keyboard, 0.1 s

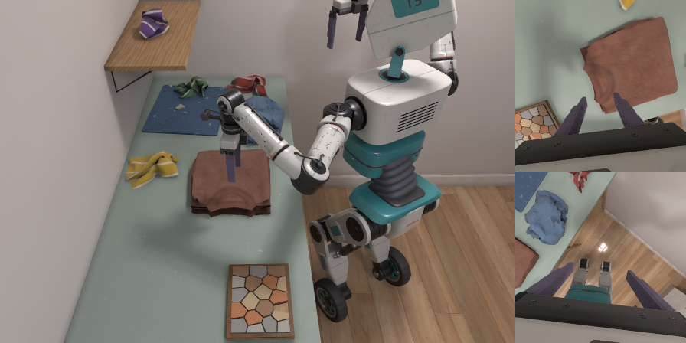R 339 686 1519, 0 100 0, 87 0 49, 128. L -72 882 986, 0 100 0, 18 0 98, 64. Base. Camera 1060, 0 67 74, 100 0 0

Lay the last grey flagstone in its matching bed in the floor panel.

B 29 -1 -3.4
